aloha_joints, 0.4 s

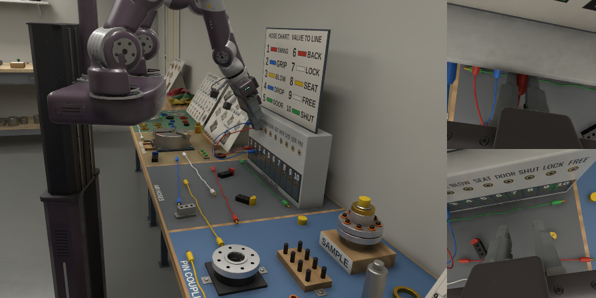R joints -38 28 16 113 53 -14 -34, 441 58 290, 51 16 -85, 30 -95 0, 29. L joints 9 11 71 74 81 -3 -74, 471 267 195, 39 12 -91, 29 -96 0, 14. Torso joints 916. Base. Camera 297 -1110 550, 3 95 -31, 100 -2 4
[0.158, 0.187, 1.247, 1.299, 1.420, -0.057, -1.298, 0.14, -0.666, 0.496, 0.287, 1.978, 0.925, -0.241, -0.599, 0.31, 0.916, 0.000, 0.000, 0.000]

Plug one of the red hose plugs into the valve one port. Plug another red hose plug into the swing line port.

[0.162, 0.230, 1.207, 1.269, 1.419, -0.060, -1.301, 0.00, -0.663, 0.507, 0.278, 1.973, 0.935, -0.237, -0.612, 0.31, 0.916, 0.000, 0.000, 0.000]
